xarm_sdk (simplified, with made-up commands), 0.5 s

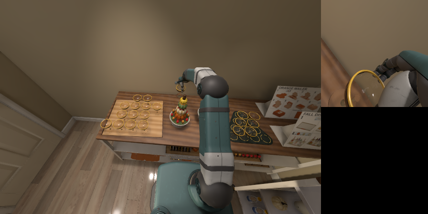R 763 74 242, 2 -8 -100, 98 20 0, 76, tips 15 3 125, 21 94 126, 4 92 125. Base. Camera 16 181 858, 63 6 -77, 10 -100 0
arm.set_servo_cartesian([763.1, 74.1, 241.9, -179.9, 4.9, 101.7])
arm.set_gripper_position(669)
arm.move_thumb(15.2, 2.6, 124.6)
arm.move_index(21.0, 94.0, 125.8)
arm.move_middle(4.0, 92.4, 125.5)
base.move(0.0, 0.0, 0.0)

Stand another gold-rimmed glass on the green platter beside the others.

arm.set_servo_cartesian([741.1, -51.7, 255.3, -180.1, 5.0, 91.2])
arm.set_gripper_position(537)
arm.move_thumb(15.5, 20.9, 124.2)
arm.move_index(20.1, 82.2, 126.7)
arm.move_middle(4.3, 84.7, 125.2)
